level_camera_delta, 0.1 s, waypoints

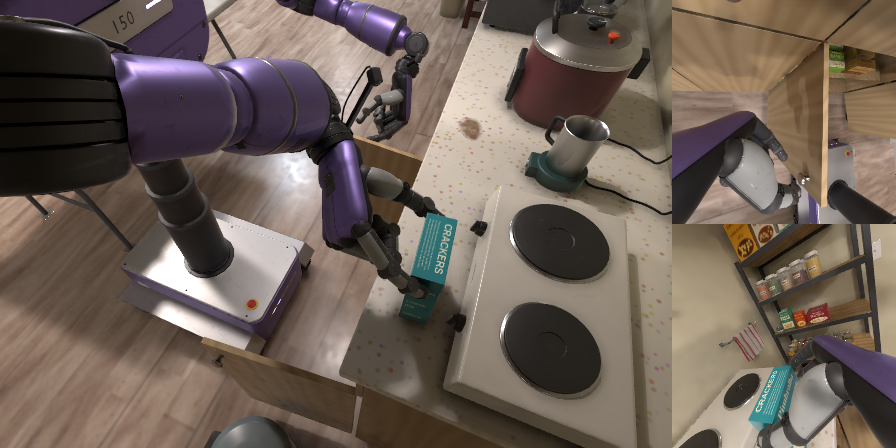R 148 557 350, 80 52 -30, -35 0 -94, 91, tips 27 2 218, 27 159 220, 11 79 109, -18 75 98, -39 73 89. L 103 924 1134, -85 36 -38, -47 -85 25, 35, tips 26 -40 217, 27 -125 220, 11 -76 130, -17 -70 116, -38 -68 104. Camera 1604, -1 80 59, 100 2 0

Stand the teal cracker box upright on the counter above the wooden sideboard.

R500502499500501501486t500507501i500494501m500500500r500500500l501499500 L501499500500500500501t500500501i500500499m500500500r500500500l501500499
